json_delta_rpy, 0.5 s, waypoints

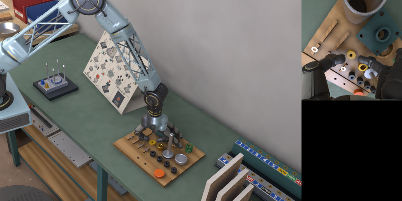R 651 -290 32, 8 3 -100, 80 -60 5, 32, tips 0 -29 157, 30 125 157, 0 27 160, -30 124 157. Camera -98 -1224 1187, 48 63 -61, 84 -54 10

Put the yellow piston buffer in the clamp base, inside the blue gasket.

{"arm": {"position": {"x": 0.2, "y": 0.4, "z": -11.2}, "rotation": {"roll": 0.0, "pitch": 0.0, "yaw": 0.5}, "grip": 0.15, "thumb": {"thumb_x": 0.0, "thumb_y": 3.9, "thumb_z": 0.1}, "index": {"index_x": 0.0, "index_y": -0.6, "index_z": 0.7}, "middle": {"middle_x": 0.0, "middle_y": -6.4, "middle_z": -1.3}, "ring": {"ring_x": 0.0, "ring_y": -0.3, "ring_z": 0.4}}}
